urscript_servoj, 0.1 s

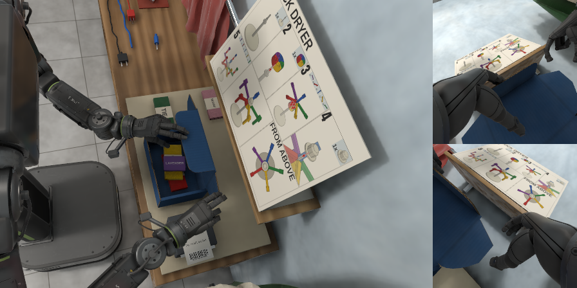R joints -11 59 -14 123 -25 -11 77, 491 -231 224, 68 31 -67, 61 28 74, 54, tips 13 6 105, 20 73 105, 5 73 105, -8 33 56, -17 33 50. L joints -8 14 -46 117 -91 -29 90, 429 -34 208, 85 -31 -42, -40 12 -91, 81, tips 13 11 103, 21 -88 105, 5 -89 105, -9 -34 55, -18 -33 50. Torso joints 747. Base. Camera 306 -408 1056, 25 37 -90, 96 -20 18
servoj([-0.1902, 1.0339, -0.2363, 2.1534, -0.4385, -0.1858, 1.3367]) # right
rq_move(83) # right
set_thumb([0.013, 0.006, 0.105]) # right
set_index([0.020, 0.073, 0.105]) # right
set_middle([0.005, 0.073, 0.105]) # right
set_ring([-0.008, 0.033, 0.056]) # right
set_little([-0.017, 0.033, 0.050]) # right
servoj([-0.1321, 0.2429, -0.8111, 2.0398, -1.5844, -0.5060, 1.5733]) # left
rq_move(0) # left
set_thumb([0.013, 0.011, 0.103]) # left
set_index([0.021, -0.088, 0.105]) # left
set_middle([0.005, -0.089, 0.105]) # left
set_ring([-0.009, -0.034, 0.055]) # left
set_little([-0.018, -0.033, 0.050]) # left
set_torso([0.747])
set_base([0.000, 0.000, 0.0000])

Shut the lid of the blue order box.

servoj([-0.1893, 1.0348, -0.2371, 2.1542, -0.4379, -0.1868, 1.3368]) # right
rq_move(81) # right
set_thumb([0.013, 0.005, 0.105]) # right
set_ring([-0.008, 0.033, 0.055]) # right
servoj([-0.1381, 0.2844, -0.8348, 1.9897, -1.6969, -0.5470, 1.7223]) # left
set_thumb([0.013, 0.011, 0.102]) # left
set_index([0.018, -0.075, 0.108]) # left
set_middle([0.005, -0.089, 0.106]) # left
set_little([-0.018, -0.032, 0.050]) # left
set_base([0.000, 0.000, 0.0001])
